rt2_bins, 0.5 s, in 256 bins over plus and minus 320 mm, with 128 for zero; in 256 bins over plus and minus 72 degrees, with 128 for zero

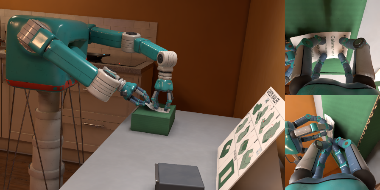R 464 -31 102, 89 1 -46, -31 74 -59, 0, tips 0 -6 124, 7 0 123, 0 7 123, -7 0 123. L 532 -35 91, -1 1 -100, 78 62 0, 42, tips 0 28 123, 28 0 123, 0 -28 123, -28 0 123. Base. Camera 548 -1447 433, -7 98 -21, 99 9 9

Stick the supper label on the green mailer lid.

0 128 128 128 128 128 128 255 128 128 128 128 128 128 128 128 128 128 128 128 128 128 124 128 128 128 170 128 128 128 128 128 128 128 128 128 128 128 128 128 128 128
